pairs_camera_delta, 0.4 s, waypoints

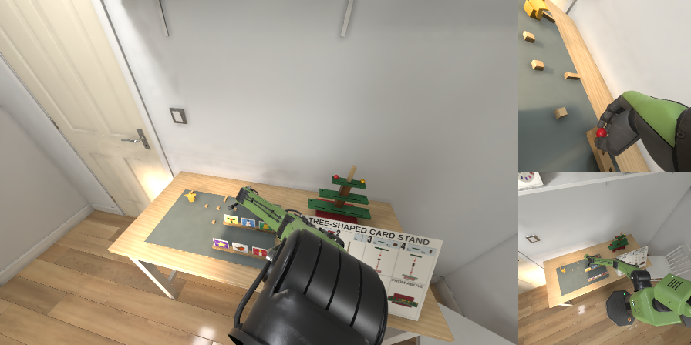R -57 161 961, 25 62 74, -30 -68 67, 14, tips 15 31 124, 24 61 125, 6 60 125, -10 41 58. Base. Head -60 39. Camera 769, 0 -78 -63

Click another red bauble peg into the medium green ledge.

position x=+0 y=-10 z=-7 rotation rx=+0.0 ry=-0.1 rz=+0.0 grip=-13 thumb thumb_x=+1 thumb_y=+12 thumb_z=-3 index index_x=-1 index_y=-6 index_z=-2 middle middle_x=-1 middle_y=-6 middle_z=-2 ring ring_x=+0 ring_y=+1 ring_z=-2 | base forward=+0 left=+0 turn_left=+0.0 | head pan=+0.1 tilt=+0.0
